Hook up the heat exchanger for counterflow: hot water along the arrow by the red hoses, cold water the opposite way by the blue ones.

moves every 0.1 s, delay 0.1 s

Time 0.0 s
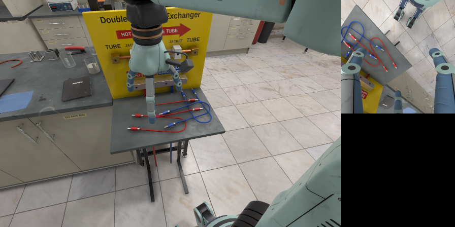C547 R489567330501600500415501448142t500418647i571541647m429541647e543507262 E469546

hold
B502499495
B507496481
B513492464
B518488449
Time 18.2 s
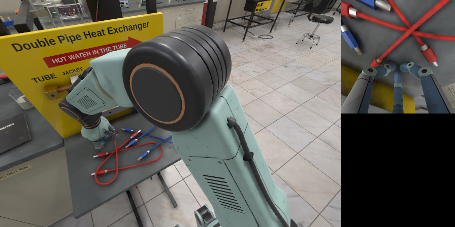C547 R430632338488597519420502440013t500485647i511507645m487507646e502525289 E469546

R501479500500500499500t500487500i519509502
R508467499496505498500t500492500i512506501
R519461498491511495500i502502500
R526468498487514494500i497499499
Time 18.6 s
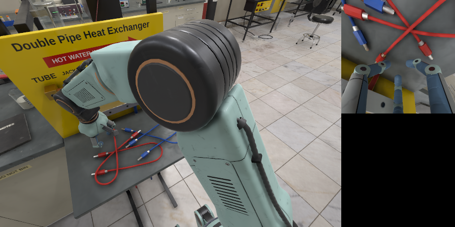C547 R433622337491598516417501445040t500472647i527515647m478513646e507522287 E469546

R528485498485515494500
R520502499489511496500
R508514500495505498500
R501515500i499500500
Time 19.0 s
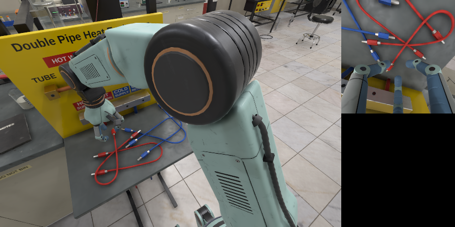C547 R442616336499600501409499460039t500472647i524514646m477513646e509522289 E469546

R500509500
R500504500
R500502500
hold
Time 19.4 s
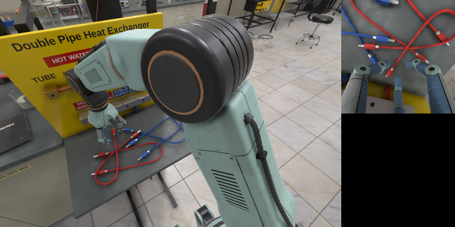C547 R442621336500600500408500461039t500472647i524514646m477513646e508523290 E469546

hold
R500508500
R500516500
R500520500
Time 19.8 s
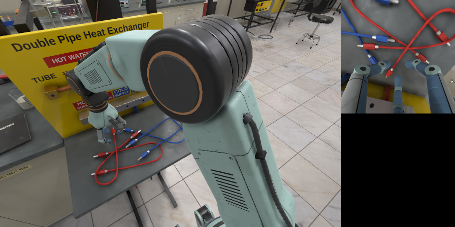C547 R442623336500600500408500461039t500472647i523514646m477513646e507524291 E469546

R500520500
R501517500
R501513500
R500507500
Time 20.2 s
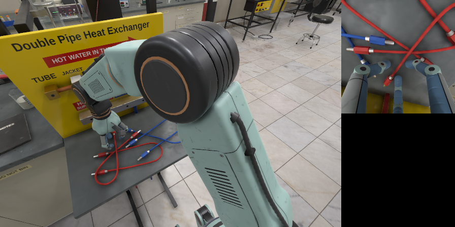C547 R443631336500600500408500461039t500472647i523514646m477513646e505526292 E469546

hold
hold
R499501500500500500500t500505500i496498500m504498500
hold
Rt500505500i496498500m504498500
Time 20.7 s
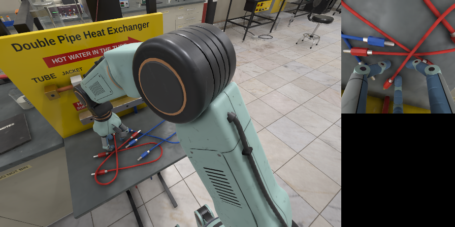C547 R443632336500600500408500461035t500475647i522513646m478513646e504526292 E469546

R500501500t500505500i496498500m504498500
Rt500505500i496498500m504498500
Rt500505500i496497500m504498500
Rt500505500i496497500m504497500
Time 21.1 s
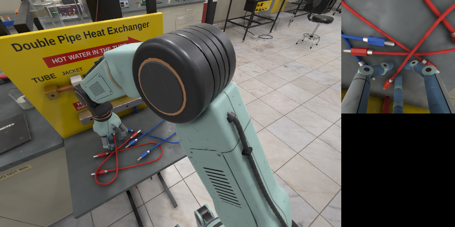C547 R443632336500600500408500461024t500480646i517511646m483510646e504526292 E469546

Rt500505500i496497500m504497500
Rt500505500i496498500m504497500
Rt500504500i496498500m504498500
Rt500504500i496498500m504498500
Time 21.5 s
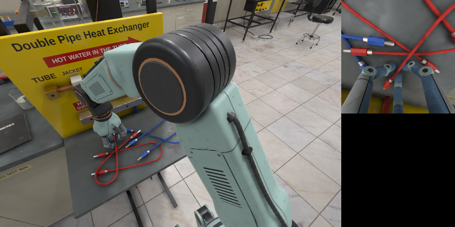C547 R443632336500600500408500461014t500486646i514508646m487508646e504526292 E469546

Rt500504500i496498500m504498500
Rt500504500i496498500m504498500
Rt500504500i496498500m504498500
Rt500504500i496498500m504497500
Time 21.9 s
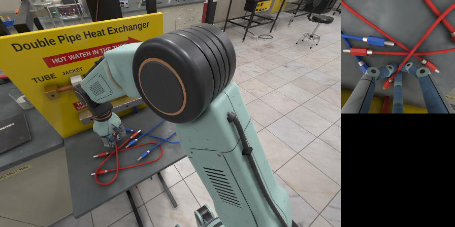C547 R443632336500600500408500461004t500491646i509505647m491505647e504526292 E469546

Rt500505500i495497500m505497500
Rt500506499m506497499
Rt500501499i498499499m505497499
Rt500520488i475486482m525486482
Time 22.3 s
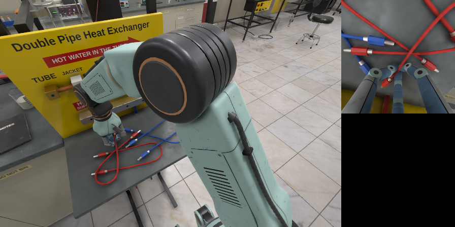C547 R442631336499600500408500461002t500492648i508505648m492505648e505526292 E469546

Rt500536472i459476456m541476456
Rt500543458i455473434m545474433
Ri456474436m544474435
Rt500540460
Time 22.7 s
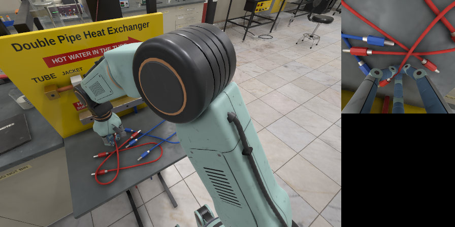C547 R443632336500600500408500461000t500496646i504504646m496503646e505526292 E469546

Ri457473437
hold
hold
hold
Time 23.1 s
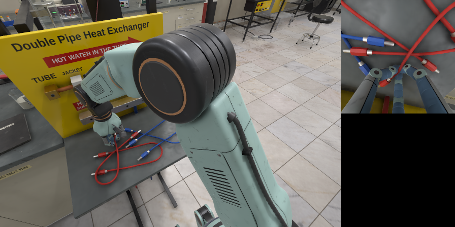C547 R443632336500600500408500461000t500496645i504504646m495504646e504526292 E469546

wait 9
R500494500
R500489498
R501491489
R502497481
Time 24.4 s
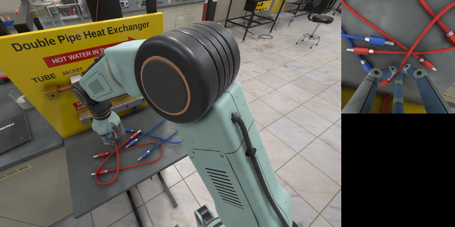C547 R443629334500600500408500461000t500496645i504504646m495504646e506524291 E469546

R501501481
R501502486
R501502492
hold
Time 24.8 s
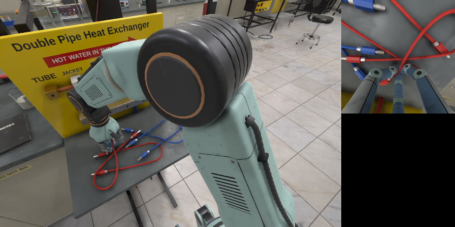C547 R443629328500600500408500461000t500496645i504504646m495504646e507522288 E469546

hold
hold
R500502500t500537466i459475445m542475444
R500503500t500516485i476485475m524485474
Rt500488499i507502497m494502497
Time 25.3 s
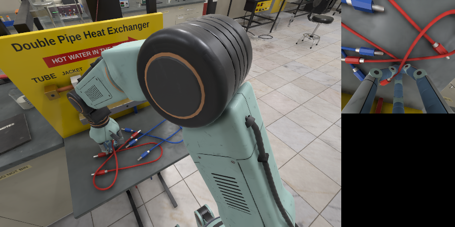C547 R443630328500600500408500461000t500495645i504504646m495504646e507522288 E469546

Rt500478501i519510501m481510500
R500498500t500476503i522513503m479513502
R500494500t500482502i515509503m484510503
R500485500t500494501m494504501
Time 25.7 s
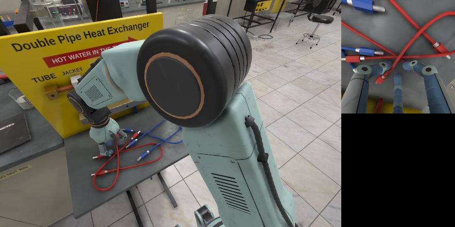C547 R443629328500600500408500461039t500471647i523513646m477513646e507522288 E469546

R499476502502500500500t500501500i501500500
R496467510508500502500t500504500
R494465519514500504500i499500500
R492478525517499505500
